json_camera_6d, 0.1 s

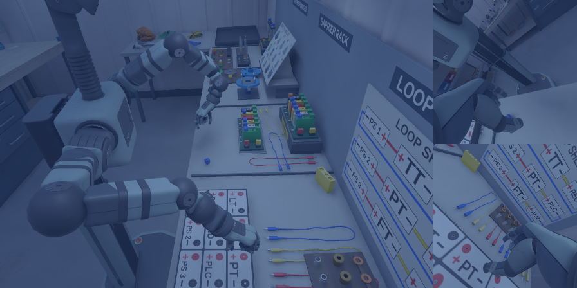R 74 278 712, 7 80 59, 100 -2 -10, 33, tips 12 8 104, 13 70 105, 5 36 63, -8 34 55. L -58 -91 1231, 7 80 59, 83 -38 42, 33, tips 12 -8 104, 13 -71 105, 5 -37 62, -8 -34 55. Base. Camera 796, -7 -80 -59
{"right": {"position": [0.074, 0.278, 0.712], "rotation": [0.065, -0.596, 0.800, 0.995, -0.019, -0.095], "gripper": 0.033, "thumb": [0.012, 0.008, 0.104], "index": [0.013, 0.070, 0.105], "middle": [0.005, 0.036, 0.063], "ring": [-0.008, 0.034, 0.055]}, "left": {"position": [-0.058, -0.091, 1.231], "rotation": [-0.560, -0.461, 0.688, 0.826, -0.377, 0.419], "gripper": 0.033, "thumb": [0.012, -0.008, 0.104], "index": [0.013, -0.071, 0.105], "middle": [0.005, -0.037, 0.062], "ring": [-0.008, -0.034, 0.055]}, "base": [0.000, 0.000, 0.000]}

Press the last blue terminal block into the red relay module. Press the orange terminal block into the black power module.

{"right": {"position": [0.076, 0.292, 0.698], "rotation": [0.065, -0.595, 0.801, 0.995, -0.019, -0.095], "gripper": 0.033, "thumb": [0.013, 0.009, 0.104], "index": [0.013, 0.071, 0.105], "middle": [0.005, 0.036, 0.063], "ring": [-0.008, 0.034, 0.055]}, "left": {"position": [-0.056, -0.077, 1.219], "rotation": [-0.560, -0.461, 0.688, 0.826, -0.377, 0.420], "gripper": 0.033, "thumb": [0.012, -0.008, 0.104], "index": [0.013, -0.071, 0.105], "middle": [0.005, -0.037, 0.062], "ring": [-0.008, -0.034, 0.055]}, "base": [0.000, 0.000, 0.000]}
